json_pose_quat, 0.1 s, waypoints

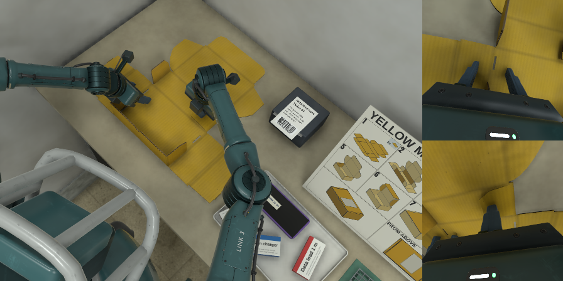R 576 55 22, 4 12 -99, -30 -95 -12, 0. L 550 251 18, 48 -16 -87, -31 -95 0, 59. Base. Camera 63 -200 1072, 39 17 -91, 46 -89 3
{"right": {"position": [0.576, 0.055, 0.022], "rotation": [0.061, -0.987, 0.151, -0.009], "gripper": 0.000}, "left": {"position": [0.550, 0.251, 0.018], "rotation": [0.040, 0.954, -0.153, 0.256], "gripper": 0.059}, "base": [0.000, 0.000, 0.000]}

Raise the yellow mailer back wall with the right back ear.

{"right": {"position": [0.580, 0.055, 0.021], "rotation": [0.061, -0.987, 0.151, -0.008]}, "left": {"position": [0.551, 0.251, -0.002], "rotation": [0.040, 0.956, -0.155, 0.245], "gripper": 0.060}, "base": [0.000, 0.000, 0.001]}
